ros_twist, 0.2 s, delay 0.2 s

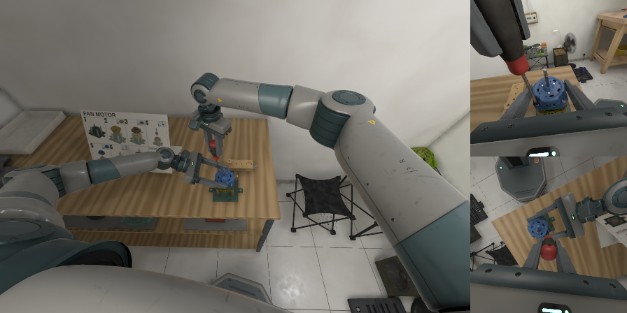R 552 228 1109, 0 0 -100, 31 95 0, 31. L 531 188 973, 23 -85 -47, -97 -26 0, 83. Base. Head 16 51. Camera 129 25 1643, 61 18 -78, 28 -96 0

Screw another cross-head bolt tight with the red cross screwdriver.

right_twist: {linear: {x: -0.001, y: 0.000, z: 0.000}, angular: {x: 0.01, y: 0.01, z: -0.71}}
right_gripper: {position: 0.000}
left_twist: {linear: {x: 0.000, y: 0.000, z: 0.000}, angular: {x: 0.00, y: 0.00, z: 0.00}}
left_gripper: {position: 0.073}
cmd_vel: {linear: {x: 0.000, y: 0.000}, angular: {z: 0.00}}
head: {pan: 0.00, tilt: 0.00}
